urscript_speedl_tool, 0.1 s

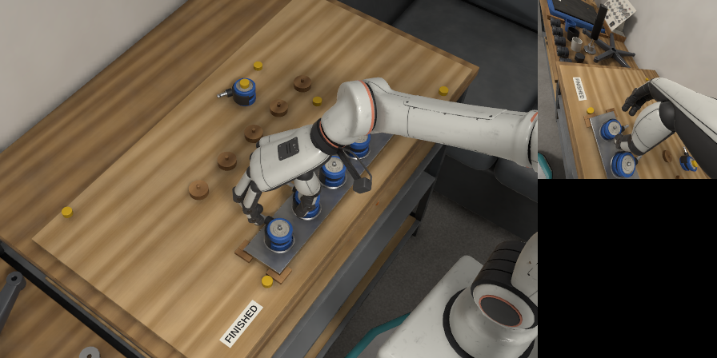R 15 1056 675, 0 100 1, -100 0 -7, 59, tips 21 26 177, 34 106 178, 9 107 178, -14 57 94, -31 55 85. Base. Camera 1190, 0 82 58, 100 1 0

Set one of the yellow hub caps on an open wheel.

speedl(in_tool([0.000, 0.000, 0.000, 0.00, 0.00, 0.00]), a=5)
rq_move(145)
set_thumb([0.000, -0.010, 0.000])
set_index([-0.005, 0.025, 0.005])
set_middle([0.000, -0.014, -0.004])
set_ring([0.000, 0.000, 0.000])
set_little([0.000, 0.000, 0.000])
set_base([0.000, 0.000, 0.00])
